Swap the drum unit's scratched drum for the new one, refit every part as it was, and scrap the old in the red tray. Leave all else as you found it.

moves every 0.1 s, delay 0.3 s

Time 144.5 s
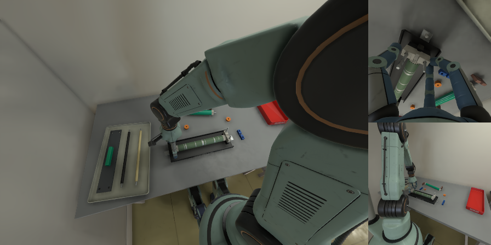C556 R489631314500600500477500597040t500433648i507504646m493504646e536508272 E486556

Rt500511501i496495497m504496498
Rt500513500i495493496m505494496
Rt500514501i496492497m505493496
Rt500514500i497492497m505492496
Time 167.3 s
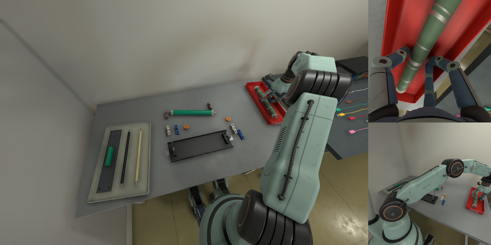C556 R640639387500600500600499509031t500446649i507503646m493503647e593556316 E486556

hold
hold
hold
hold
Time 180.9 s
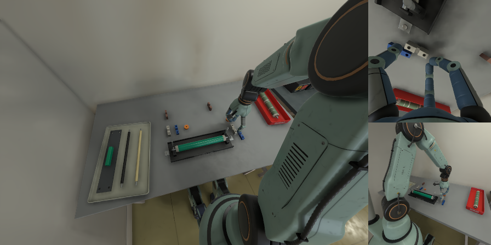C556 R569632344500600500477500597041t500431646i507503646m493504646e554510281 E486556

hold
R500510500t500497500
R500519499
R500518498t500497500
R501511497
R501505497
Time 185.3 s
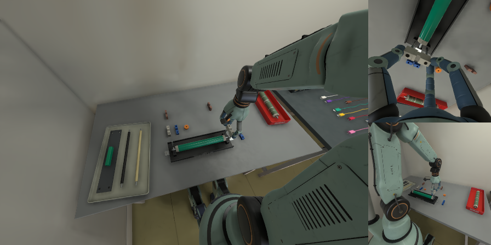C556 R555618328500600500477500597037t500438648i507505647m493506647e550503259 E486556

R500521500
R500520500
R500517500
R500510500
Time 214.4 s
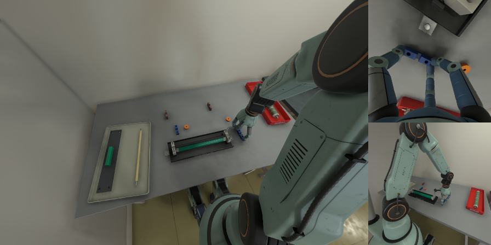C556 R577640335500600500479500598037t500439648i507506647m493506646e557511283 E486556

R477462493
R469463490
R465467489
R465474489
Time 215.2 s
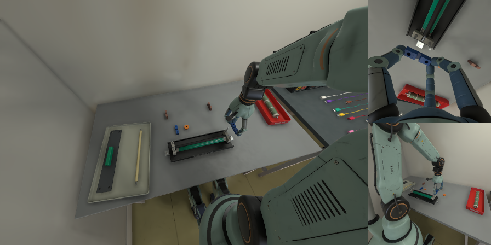C556 R559615330501600500478500597037t500439648i507506647m493506646e550503260 E486556

hold
hold
R501502500
R502504499500501500500
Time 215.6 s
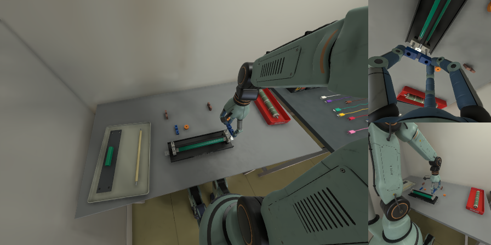C556 R555616329500600500477500597037t500439648i507506647m493506646e549503257 E486556

R501507499
R500509500
R500510500
R500510500
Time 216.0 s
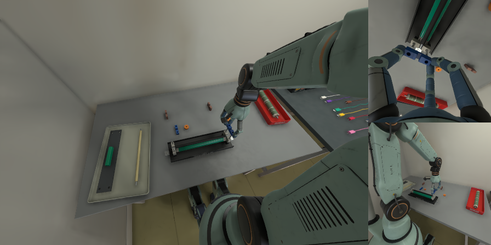C556 R555617328500600500478500598037t500439648i507506647m493506646e549503258 E486556

R500511500
R500512500
R500514500
R500514500
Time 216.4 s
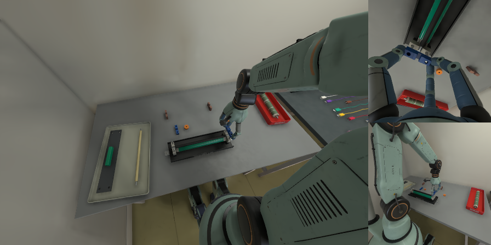C556 R555621328500600500478500598037t500439648i507506647m493506646e550503261 E486556

R500509500
hold
hold
Rt500491499i500498500m500498501
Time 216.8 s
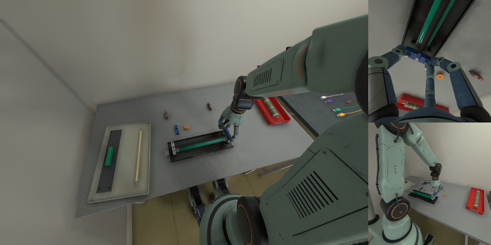C556 R555627328500600500478500598037t500439648i507506647m493506646e550504265 E486556

Rt500489498m500499500
Rt500489498
Rt500492498
Rt500497500
hold
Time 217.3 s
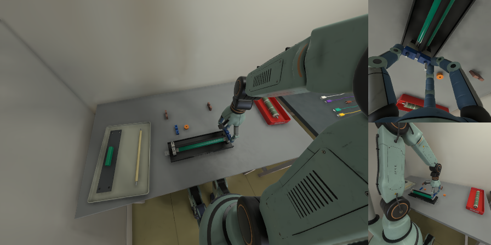C556 R555627328500600500478500598041t500433647i507505647m493505647e550504265 E486556

hold
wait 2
R500493502
R499486504
R496480503t500498500
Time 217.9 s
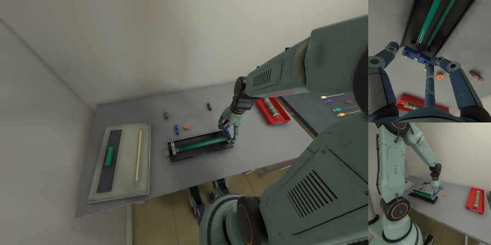C556 R555627328500600500478500598046t500426646i507505647m493506647e550504265 E486556

R490477503
R477481505t500498500
R464487509
R456495511
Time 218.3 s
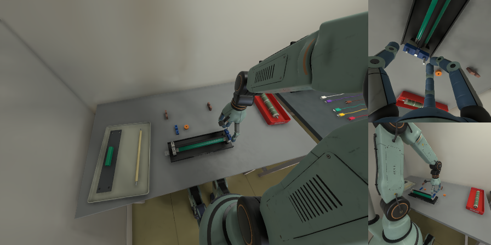C556 R554622330500600500478500598045t500426646i508505647m493505647e550504262 E486556

R452500511
R451504512500500501500
R451507511
R451510511
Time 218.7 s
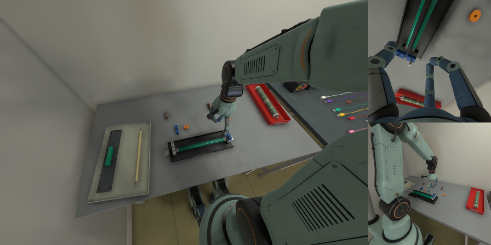C556 R541616333501600500478500598047t500424646i508504647m493505647e549504262 E486556

R452512511
R453515512
R454518511
R458521510
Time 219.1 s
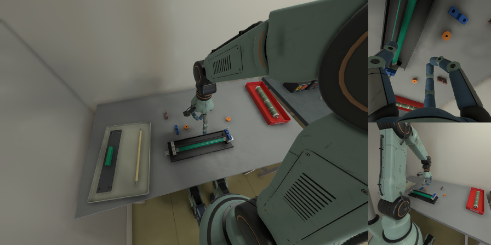C556 R519618338501600500478500598047t500424646i508504647m493505647e545507271 E486556

R462524509
R474524507
R486520504
R494512502
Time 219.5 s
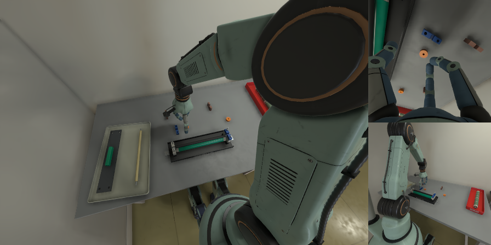C556 R499626343501600500478500598047t500424646i508504647m493505647e536513282 E486556

R499504500
hold
hold
R500509501
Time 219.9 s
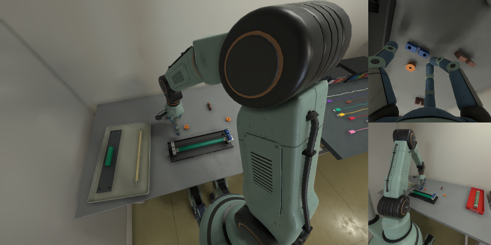C556 R491635345500600500478500598047t500424646i508504647m493505647e530518288 E486556

R500517501
R501517498
R501510496
R501505497
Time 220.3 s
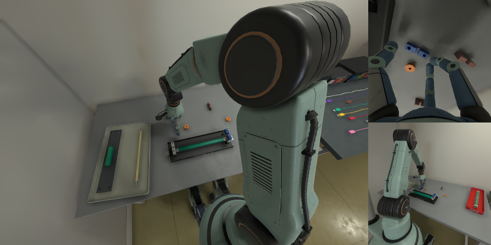C556 R491636345500600500478500598047t500424646i508504647m493505647e529518289 E486556

hold
R500500500
hold
Rt500509501i498499498m502498498
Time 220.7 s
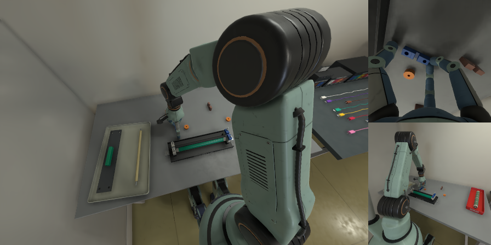C556 R492641344500600500478500598047t500424646i508504647m493505647e528520291 E486556

Rt500511502
Rt500511502m502498499
Rt500509501
Rt500509501
Rt500511501m502499499
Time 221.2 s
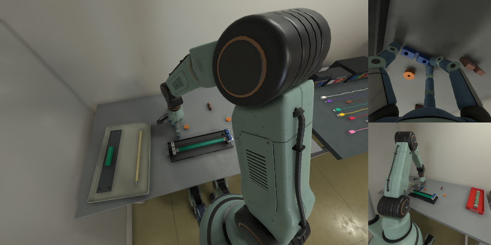C556 R492641344500600500478500598041t500431647i507504646m493504646e528520291 E486556

Rt500513501i497497499m504497498
Rt500513500i496496498m505495497
Rt500513500i497494498m504493497
Rt500513500i497492497m504491496
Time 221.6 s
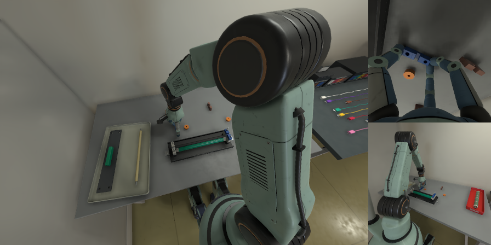C556 R492641344500600500478500598038t500437648i507505646m493505646e528520291 E486556

Rt500513500
hold
hold
R500495500
R500488499
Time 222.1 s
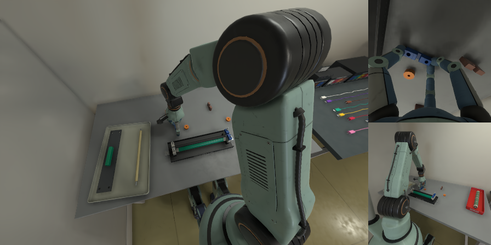C556 R492641344500600500478500598037t500439648i507506647m494506646e528520291 E486556

R500478495
R499470489
R498465480
R498464471
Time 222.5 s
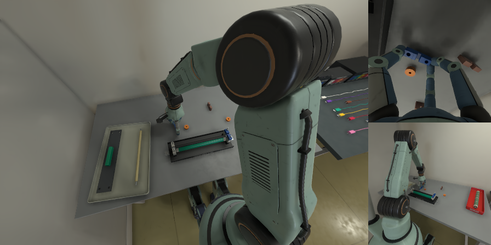C556 R492637344500600500478500598037t500439648i507506647m494506646e529519289 E486556

R498467464
R497473461499499500500
R496479459
R497486461
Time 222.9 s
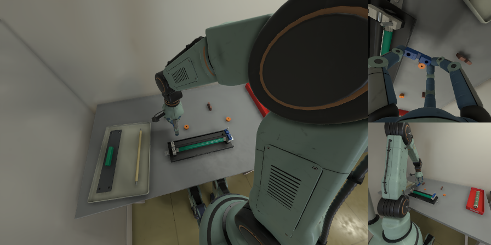C556 R491622334500600501478499598037t500439648i507506647m494506646e535511279 E486556

R497496471
R498505481
R499506492
R500502497
